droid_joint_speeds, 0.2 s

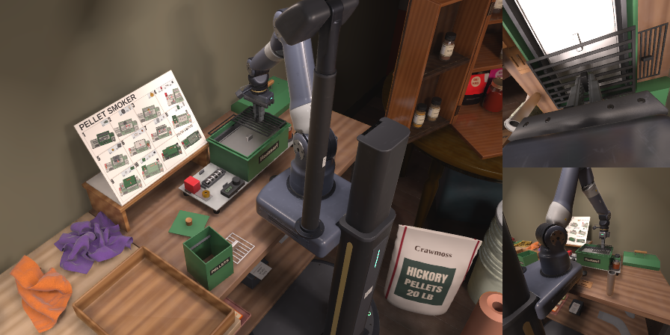R joints 19 32 101 -1 48 -116, 431 -131 187, -1 -1 -100, 99 12 -1, 12. Torso joints 580. Base. Camera -630 959 1278, 53 -52 -66, -71 -70 -1

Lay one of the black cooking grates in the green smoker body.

[0.02, 0.01, 0.00, 0.00, -0.01, -0.02, 1.00, 0.000, 0.000, 0.000, 0.00]
